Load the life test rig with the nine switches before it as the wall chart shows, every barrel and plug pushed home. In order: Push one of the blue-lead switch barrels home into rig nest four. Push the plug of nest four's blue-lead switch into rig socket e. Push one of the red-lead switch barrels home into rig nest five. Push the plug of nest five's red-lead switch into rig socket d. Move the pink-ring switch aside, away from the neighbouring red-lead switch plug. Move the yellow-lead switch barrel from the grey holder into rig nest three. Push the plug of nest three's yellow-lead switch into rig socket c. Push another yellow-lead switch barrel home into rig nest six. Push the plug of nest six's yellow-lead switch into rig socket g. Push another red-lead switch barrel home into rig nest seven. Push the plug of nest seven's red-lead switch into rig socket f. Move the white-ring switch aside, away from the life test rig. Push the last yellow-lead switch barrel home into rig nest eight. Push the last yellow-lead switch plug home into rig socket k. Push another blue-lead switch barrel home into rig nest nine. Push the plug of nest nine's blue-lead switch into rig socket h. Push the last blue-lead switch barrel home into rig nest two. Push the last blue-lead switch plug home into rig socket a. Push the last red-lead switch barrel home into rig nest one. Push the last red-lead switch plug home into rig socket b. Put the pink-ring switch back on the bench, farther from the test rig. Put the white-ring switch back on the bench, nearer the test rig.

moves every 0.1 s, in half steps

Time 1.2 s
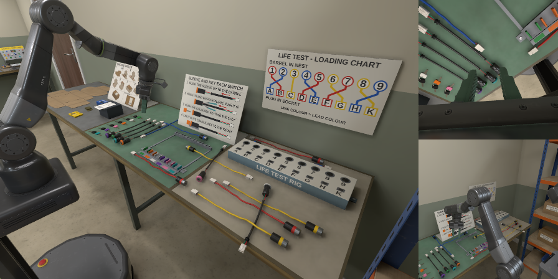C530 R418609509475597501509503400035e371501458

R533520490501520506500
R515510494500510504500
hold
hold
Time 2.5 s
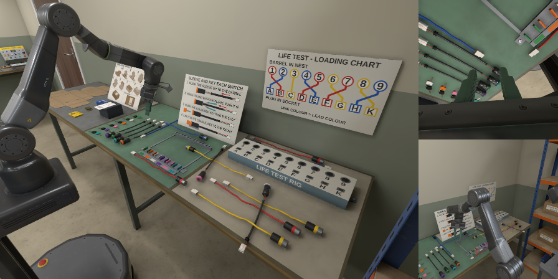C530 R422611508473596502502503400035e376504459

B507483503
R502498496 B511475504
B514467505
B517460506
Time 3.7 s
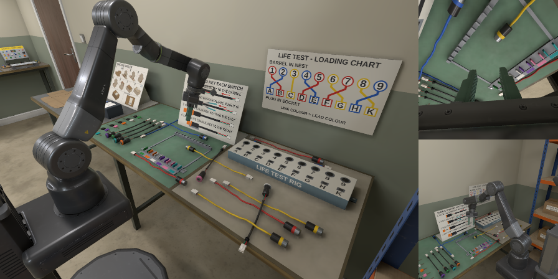C530 R477611488472596501509503400035e431504437

B526437509
B525440509
B524444509
B522449508
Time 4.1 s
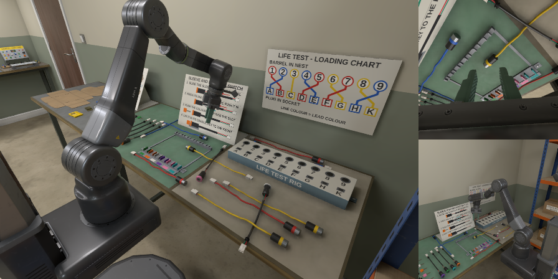C530 R500611481472596500512503401035e455504429

B519454507
B516460506
B514468505
B510476503
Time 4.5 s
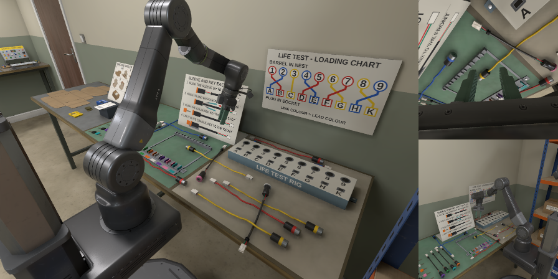C530 R514611477472596499513503401035e472504424

B507484502
B503492501
hold
hold
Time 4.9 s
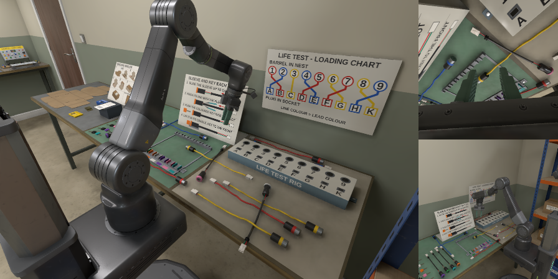C530 R517611476472596499514503401035e476504422

hold
hold
R508502497500504502500
R518508496500508504500
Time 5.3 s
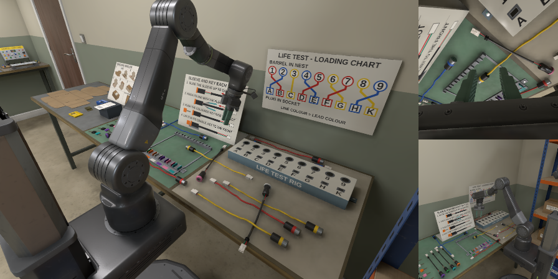C530 R518611476472596500512503401035e477504422

R538514498501516508500
R555518504501524512500
R577524510504534516500
R594526514506542517500
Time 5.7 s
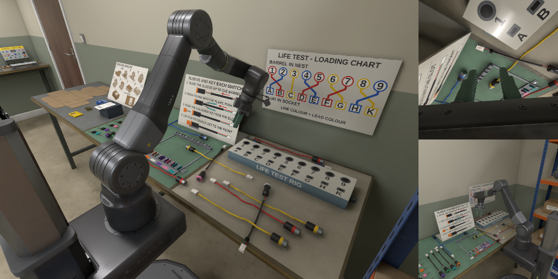C530 R532616478463593508491505401035e487511425

R602528517506548519500
R603530521508548519500
R601534523510548517500
R595538524510546517500
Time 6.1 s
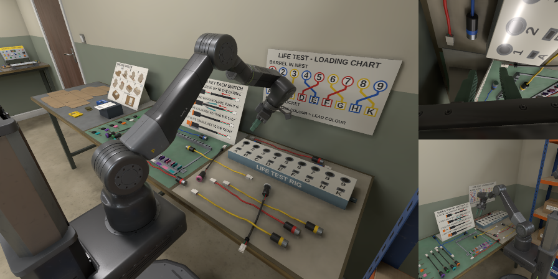C530 R554623483457586527456506410035e506527425

R575542520509538513500
R552544517507526507500
R525534511506516503500
R509524505
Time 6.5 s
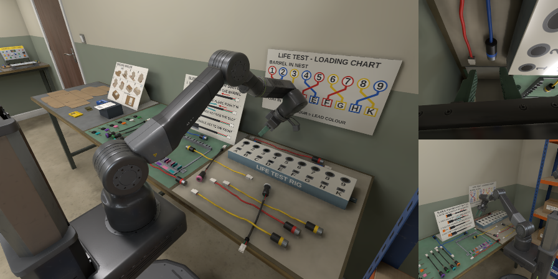C530 R564632486457582539441507420035e515539425

R500510502
hold
R496500500
hold
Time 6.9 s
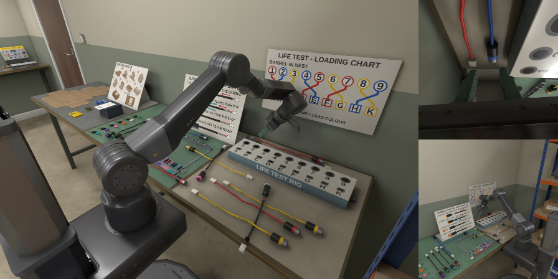C530 R564633486457582539441507420035e516540425

R498500498
R495514492502502498500
R491532489506502495500
R487542495506502495500
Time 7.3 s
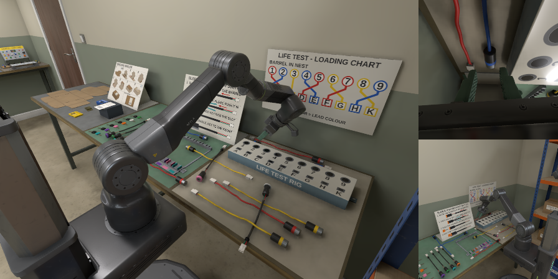C530 R563638485459582541440510421035e516539425

R486544501504502496500
R487538505
R489528507
R491522507
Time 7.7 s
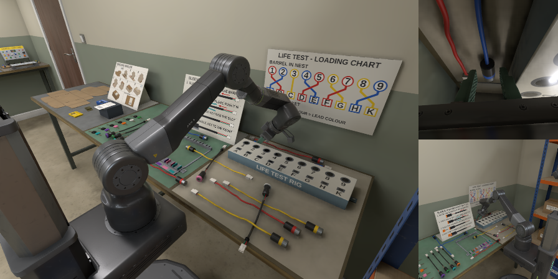C530 R561645486461582542440512421035e516542426

R493518507
R492516505
R494512505
R496506502
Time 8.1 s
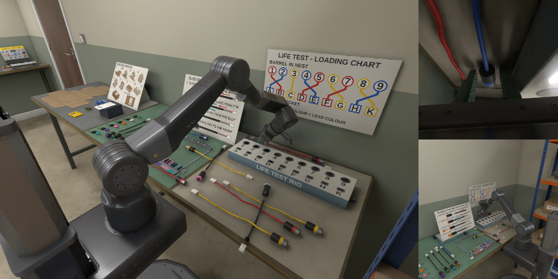C530 R560649487461582542440512421035e516544428

hold
R498498498500500500465
hold
hold
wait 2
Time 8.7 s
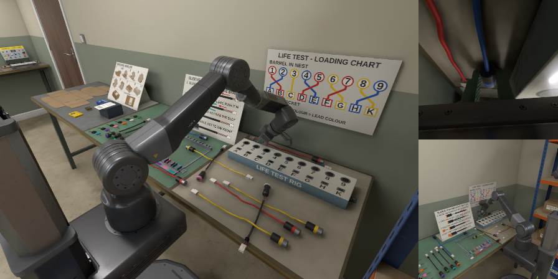C530 R560649487461582542440512421022e516544428

hold
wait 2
R498490500
R498478498
R500458496500498498500
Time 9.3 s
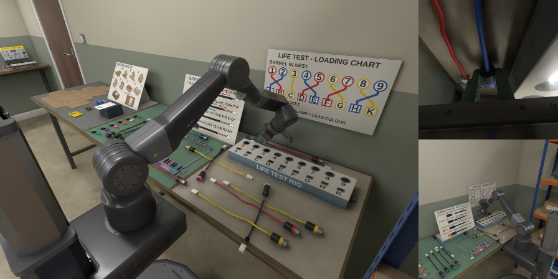C530 R560646487461582542440512421022e516542427

R501442490495498494500
R504428481491496489500
R507422471484492482500
R514416458477488472500
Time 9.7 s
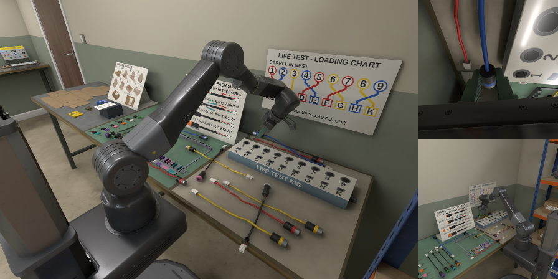C530 R562631482468589533444511418022e511532425

R520412446472486465500
R529412437470484461500
R537412434472484461500
R545408435474486467500
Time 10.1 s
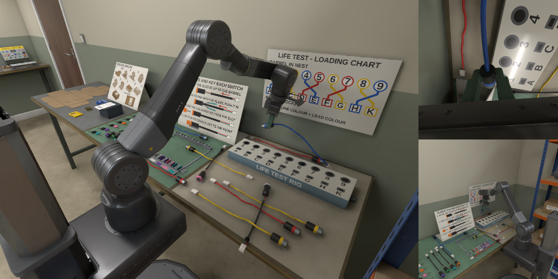C530 R569612469492599512457507410022e500518420

R551404434477488470500
R548400439481490474500
R540400445484494478500
R532408456486498479500
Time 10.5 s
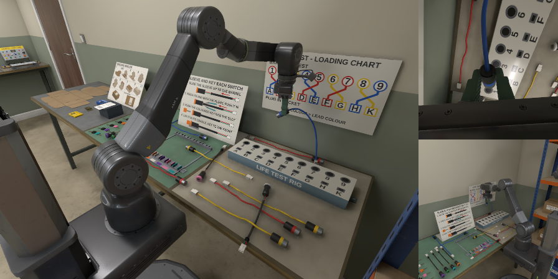C530 R578591457509600499463503407022e495510414

R523424467488500483500
R516444476491500487500
R510466481493500489500
R508490483495500490500
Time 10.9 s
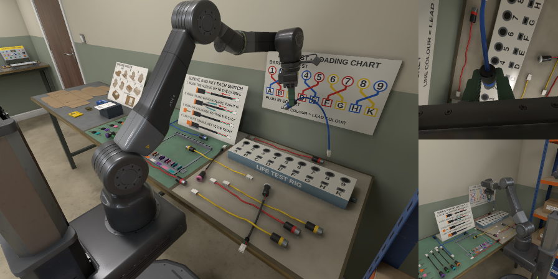C530 R582581452518598493463500407022e492506412

R504512483497500492500
R504540483497500492500
R506560483495500490500
R508574483495500487500
